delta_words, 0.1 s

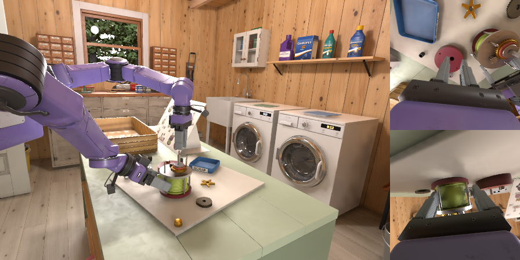R -102 343 681, 70 56 44, -53 0 85, 80. L -45 257 814, -1 100 -1, -34 -1 -94, 27. Base. Camera 394, 1 23 97, 100 -4 0

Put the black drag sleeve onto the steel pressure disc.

R right 0 tipaway 0 close 10 L left 1 down 38 away 65 tipaway 0 B500500500
